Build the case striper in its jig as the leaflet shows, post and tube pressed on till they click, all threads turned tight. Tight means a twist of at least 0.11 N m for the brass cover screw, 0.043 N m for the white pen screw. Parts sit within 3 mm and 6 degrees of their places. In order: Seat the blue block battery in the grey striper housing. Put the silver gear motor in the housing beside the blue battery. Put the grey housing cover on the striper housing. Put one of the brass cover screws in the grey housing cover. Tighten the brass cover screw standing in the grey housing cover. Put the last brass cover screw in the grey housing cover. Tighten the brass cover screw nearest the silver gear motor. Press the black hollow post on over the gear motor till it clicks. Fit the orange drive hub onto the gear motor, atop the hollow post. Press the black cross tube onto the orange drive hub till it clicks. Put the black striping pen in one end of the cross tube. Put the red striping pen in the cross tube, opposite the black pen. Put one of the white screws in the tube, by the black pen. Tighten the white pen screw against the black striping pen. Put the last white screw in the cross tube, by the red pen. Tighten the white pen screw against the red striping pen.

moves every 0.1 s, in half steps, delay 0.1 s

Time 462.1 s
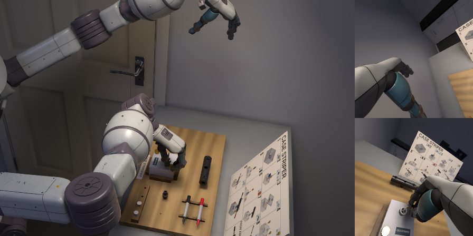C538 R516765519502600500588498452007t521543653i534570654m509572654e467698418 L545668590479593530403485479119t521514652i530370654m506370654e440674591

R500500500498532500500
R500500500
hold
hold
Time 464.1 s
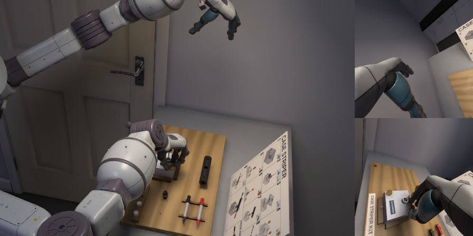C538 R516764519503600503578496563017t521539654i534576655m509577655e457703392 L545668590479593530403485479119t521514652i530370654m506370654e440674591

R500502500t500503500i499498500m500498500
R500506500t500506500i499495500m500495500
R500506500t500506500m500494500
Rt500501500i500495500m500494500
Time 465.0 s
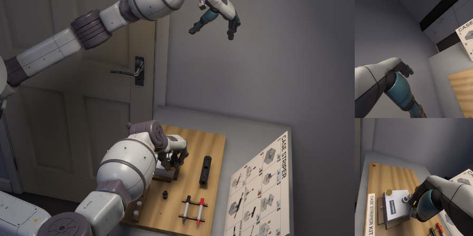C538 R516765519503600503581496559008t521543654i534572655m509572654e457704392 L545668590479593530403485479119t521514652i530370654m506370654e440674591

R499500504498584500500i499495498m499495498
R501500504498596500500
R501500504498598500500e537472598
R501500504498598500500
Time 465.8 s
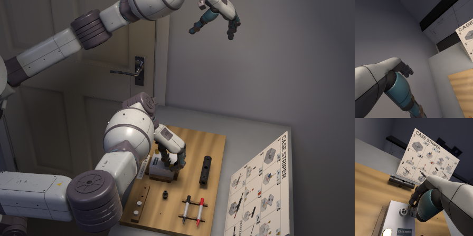C538 R516765519503600500585498447007t521544653i534572654m509571654e469698422 L545668590479593530403485479119t521514652i530370654m506370654e440674591

R500500500498512500500
hold
hold
R500500500500494500500t502507498i499496499m500497499
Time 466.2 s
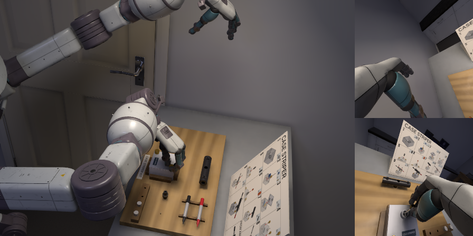C538 R516765519503600499577497436007t520544653i534572654m509571654e469696427 L545668590479593530403485479119t521514652i530370654m506370654e440674591

R498500500500486500500t501502500i500499500m500499500
R498498498500474500500t500499500i500501500m500501500e491490472
R500494498500458500500
R500494498500436500500t499499500m500501500
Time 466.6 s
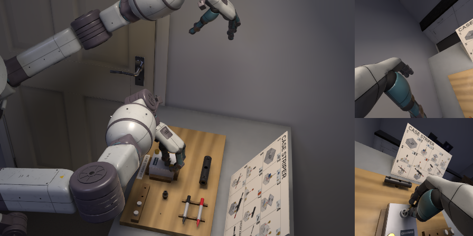C538 R516765519503600499582497443009t521543654i534573655m509572655e469696424 L545668590479593530403485479119t521514652i530370654m506370654e440674591

R500496498500418500500i500501500m500501500e473508412
R501500496500408500500t500497500i500503500m500503500
R501500496502406500500m500505500e465526400
R501500496502406500500m500503500
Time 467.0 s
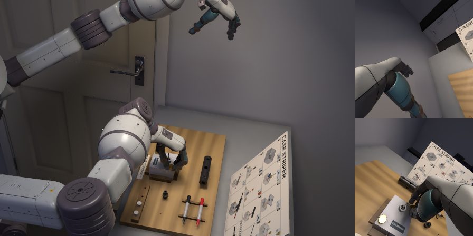C538 R516764519503600499600497493012t521542654i534575655m508574654e464697409 L545668590479593530403485479119t521514652i530370654m506370654e440674591

R500500498504408501500t500498500e466528419
R502500498504424501500
R504498499504444501500
R502500500502470500500t501500500
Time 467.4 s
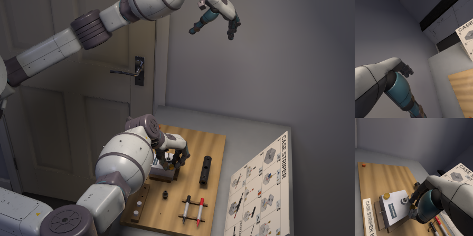C538 R516764519503600501585497552017t521539654i534576655m509577654e458702394 L545668590479593530403485479119t521514652i530370654m506370654e440674591

hold
R500500500502498500500
hold
hold
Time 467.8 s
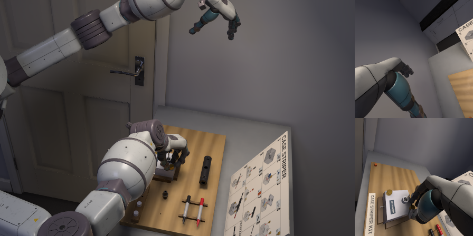C538 R516764519503600502577496563018t521539654i534576655m509577654e457704392 L545668590479593530403485479119t521514652i530370654m506370654e440674591

R498502500t500503500i500498500m501498500
R498504500t500506500i500495500m501495500
R500504500t500506500i500495500m500495500
R500504500t500506500i500495500m500495500
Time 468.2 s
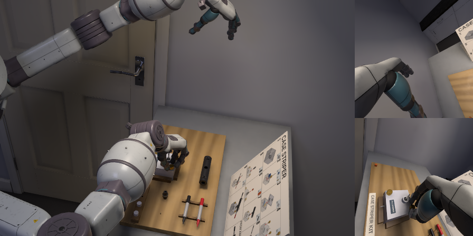C538 R516764519503600503577496563013t521541654i534574655m509575655e457704391 L545668590479593530403485479119t521514652i530370654m506370654e440674591

Rt500502499i500499500m500499500
R500504500500504500500t500506498i499498499m500498499
R502504500500520500500t501509497i499497499m499496498
R500502502500540500500t501511496i499496498
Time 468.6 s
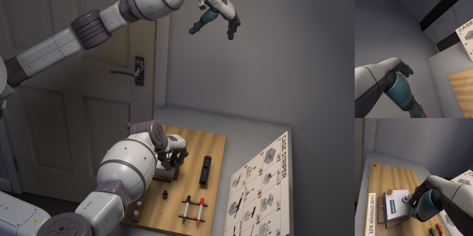C538 R516764519503600503579496561008t521543654i534572655m509573655e457704391 L545668590479593530403485479119t521514652i530370654m506370654e440674591

R500502502500566500500t501510497m500496498
R502502502500586500500
R501500504500596500500i499495499
R501500504498598500500e537474596
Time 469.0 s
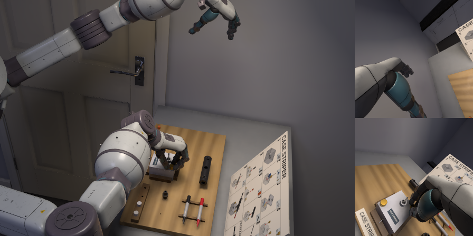C538 R516765519503600502598497517007t521544653i534572654m509572654e461702398 L545668590479593530403485479119t521514652i530370654m506370654e440674591

R501500504498598500500
R501500504496594499500e533480610
R502500502496580499500
R500500502496558499500e514480570
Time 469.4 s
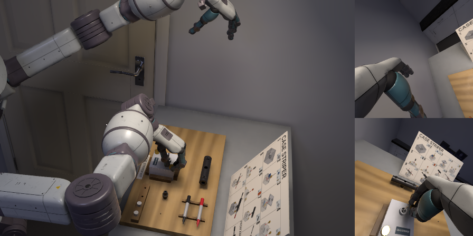C538 R516765519503600500588498453007t521544653i534571655m509573654e468699417 L545668590479593530403485479119t521514652i530370654m506370654e440674591

R500500500498532500500
hold
hold
hold
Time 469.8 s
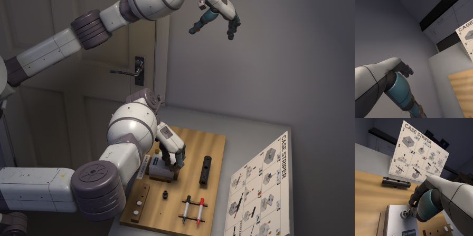C538 R516765519503600499577497436007t521544653i534571655m509573654e469697427 L545668590479593530403485479119t521514652i530370654m506370654e440674591

R500500500500496500500t501507498i499497498
R498500500500488500500t500502500i500499500m500499500e496494489
R498496500500472500500t500499500i500501500m500501500
R500494498500458500500
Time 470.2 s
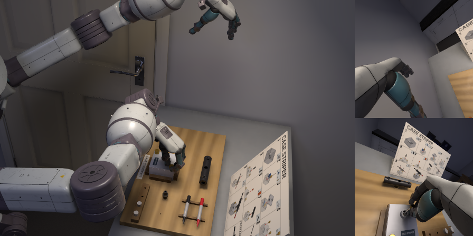C538 R516765519503600499580497441009t521543653i534572655m509573655e469696426 L545668590479593530403485479119t521514652i530370654m506370654e440674591

R500496498500436500500t500499500m500501500e480502429
R501498496500418500500t500499500i500501500m500501500
R501498496500408500500t500497500i500503500m500504500e467514401
R501500496502406500500i500504500m500504500
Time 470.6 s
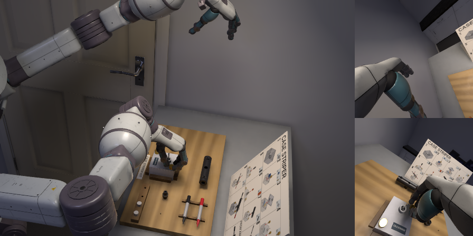C538 R516764519503600499599497485011t521542653i534573655m509575655e466697413 L545668590479593530403485479119t521514652i530370654m506370654e440674591

R500500498502406500500m500502500e464524408
R501502496502410500500i500502500
R502500498504424501500
R502500498504444501500
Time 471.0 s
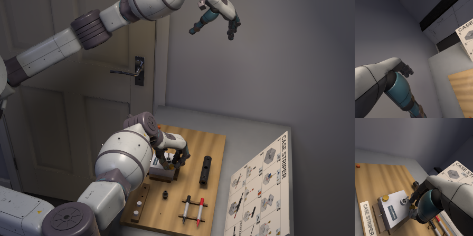C538 R516764519503600501588497547017t521540653i534577655m509578655e459701397 L545668590479593530403485479119t521514652i530370654m506370654e440674591

R502500498504470501500
R502500500502488500500
Re498492500
hold
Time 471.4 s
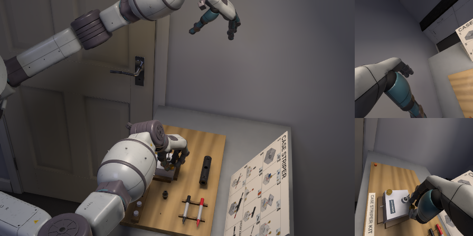C538 R516764519503600503577496563017t521540653i534577655m509577655e457705392 L545668590479593530403485479119t521514652i530370654m506370654e440674591

hold
R498504498t500502500i500498500m500498500
R500506498t500506500i500495500m500494500
R500506500i500495500
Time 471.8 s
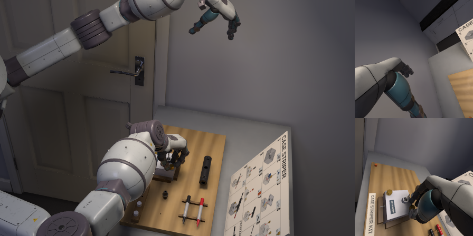C538 R516764519503600503577496563015t521541653i534576655m509576655e457703392 L545668590479593530403485479119t521514652i530370654m506370654e440674591

Rt500502500i500494500m500494500
Ri500499500m500499500
R500502500500504500500t501506498i499498499m500498498
R500502500500520500500t502510497i499497498m499497497
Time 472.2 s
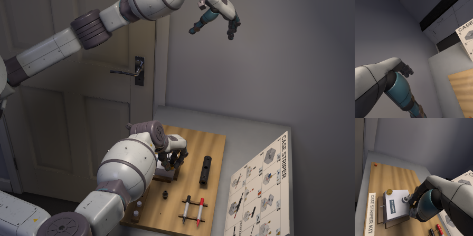C538 R516764519503600503578496563009t521542654i534572655m509572655e457704392 L545668590479593530403485479119t521514652i530370654m506370654e440674591

R500502502500540500500t502511497i499496499m499495498
R499502504500566500500i499496498e521498538
R499500504500586500500m500496499
R499500504500596500500i499495498e536482582
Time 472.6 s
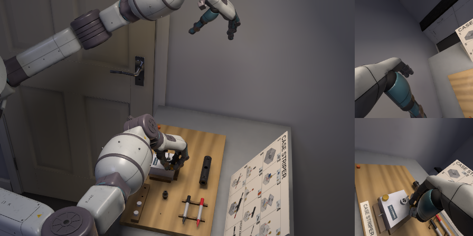C538 R516765519503600502594497533007t521544653i534572654m509571654e459703395 L545668590479593530403485479119t521514652i530370654m506370654e440674591

R501500504498598500500e537468600
R501500504498598500500
R501500504498594500500e534488606
R501500504496578499500e524480594
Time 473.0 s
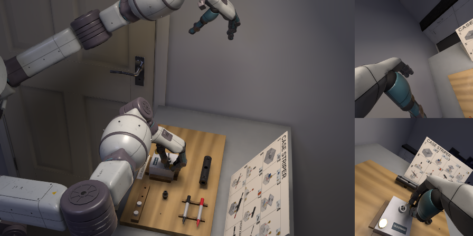C538 R516765519503600501594498466007t521544653i534572654m509571654e466699412 L545668590479593530403485479119t521514652i530370654m506370654e440674591

R500500502496558499500e511464575
R500500500496534499500e502466545
hold
hold
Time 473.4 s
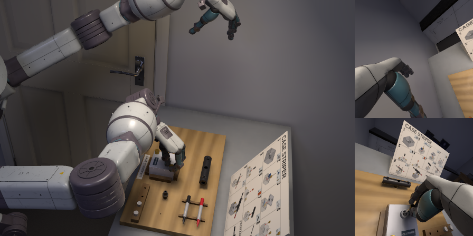C538 R516765519503600499577497436007t521544653i534572654m509571654e469694427 L545668590479593530403485479119t521514652i530370654m506370654e440674591

hold
R502500500500500500500
hold
R500500500500496500500t501505498i499498499m500499499
R498500500500492500500t501500500i500501500m500499500
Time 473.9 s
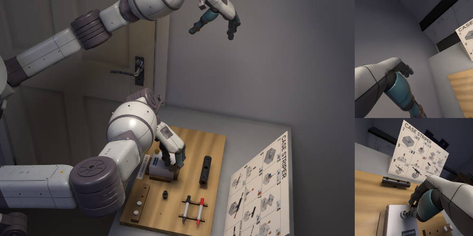C538 R516765519502600498577497436007t521544653i534572654m509571654e469694428 L545668590479593530403485479119t521514652i530370654m506370654e440674591

R498498498500480500500t500499500m500501500
R500496498500466500500
R500494498500446500500t500499500i500501500m500501500e484496444
R502494498500426500500t500499500m500502500
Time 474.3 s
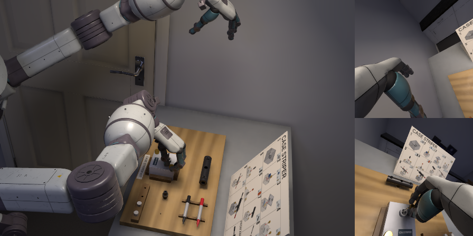C538 R516764519503600498587497451010t521542653i534574655m509572654e468694423 L545668590479593530403485479119t521514652i530370654m506370654e440674591

R500496498502412500500t500496500i500503500m500504500e470512405
R501502496502408500500t500497500i500502500
R501502496502406500500m500503500e465528402
R501502496502406500500
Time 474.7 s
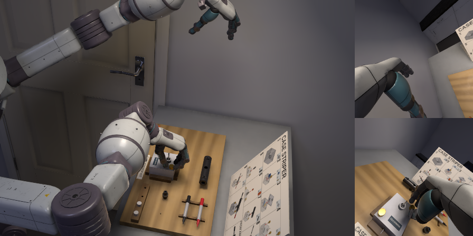C538 R516764519503600499600497509016t521539653i534576655m509576654e463696407 L545668590479593530403485479119t521514652i530370654m506370654e440674591

R500500498504416501500e472528432
R500500498504434501500i499500500
R502500500504458501500
R502504500502480500500
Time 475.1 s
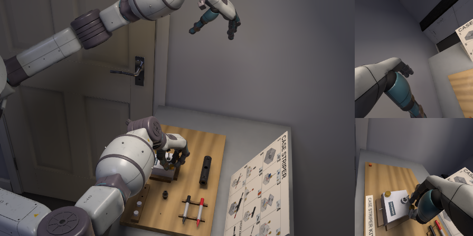C538 R516764518503600502581496559017t521539653i534577655m509577654e457701393 L545668590479593530403485479119t521514652i530370654m506370654e440674591

hold
R500500500
hold
hold
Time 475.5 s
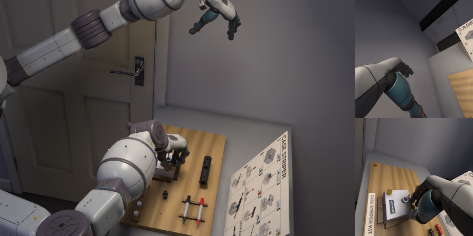C538 R516764519503600502578496563017t521539653i533577655m509577654e457702392 L545668590479593530403485479119t521514652i530370654m506370654e440674591

Rt500502500i500499500m500499500
R498502502t500505500i500495500m500495500
R498504502t500505500
Rt500505500i500495500m500495500
Rt501500500i500495500m500501500
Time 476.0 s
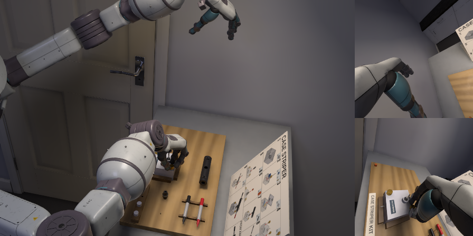C538 R516764519503600503578496563010t521542653i533573655m509573654e457702392 L545668590479593530403485479119t521514652i530370654m506370654e440674591

R500502500500502502500t501503499i500499499m500499499
R502504500500518502500t501506498i500499499m500497499
R500504500500540500500t501508498i499498499m500496499
R500502502500566500500
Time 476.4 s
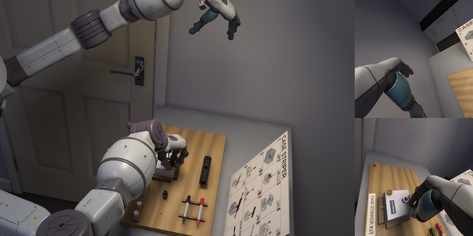C538 R516764519502600503581497559008t521543653i534571654m509573654e457702393 L545668590479593530403485479119t521514652i530370654m506370654e440674591

R500502502500586500500t501508498i499497499m500496498
R501502504500596500500i499496499
R501502504498598500500t500508498m499495498e537476598
R502502502496600499500i499496498e537476610
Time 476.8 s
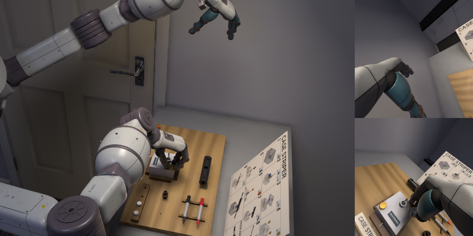C538 R516764519502600502600498509007t521544653i533572655m509573654e462700403 L545668590479593530403485479119t521514652i530370654m506370654e440674591

R502502502496596499500t501509497e533480612
R500502502496580499500
R500502500496558499500e513480572
R500502500498532500500
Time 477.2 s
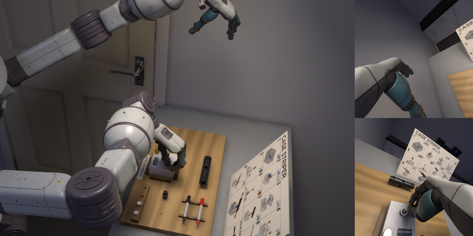C538 R516765519502600500585498447007t521544653i533571654m508572654e468697422 L545668590479593530403485479119t521514652i530370654m506370654e440674591

R500500500498512500500
R500502498
hold
Rt500506499i500497500m500497499
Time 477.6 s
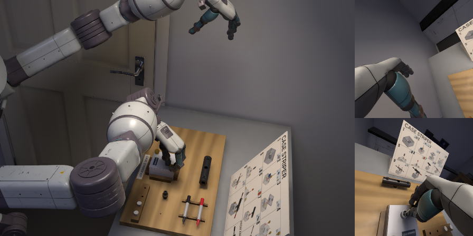C538 R516765520502600499577497436007t521544653i533571654m508572654e469694428 L545668590479593530403485479119t521514652i530370654m506370654e440674591

R500500500500494500500t500502500i500499500m500499500
R500500500500486500500t500500499i500501500m500501500
R500498498500474500500t500499500
R500496498500458500500i500501500m500501500e486494453
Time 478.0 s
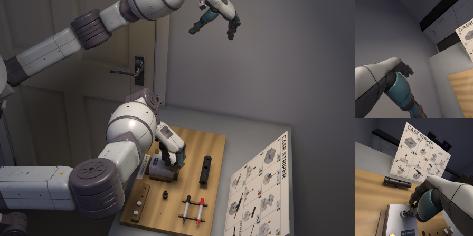C538 R516765519503600498581497441009t521543653i534572654m508573654e469694426 L545668590479593530403485479119t521514652i530370654m506370654e440674591

R500496498500436500500t500499500i500501500m500501500
R499496496500418500500t500498500i500503500m500503500e473506412
R499498496502408500500i500502500m500503500
R501498496502406500500t500498500e465522400
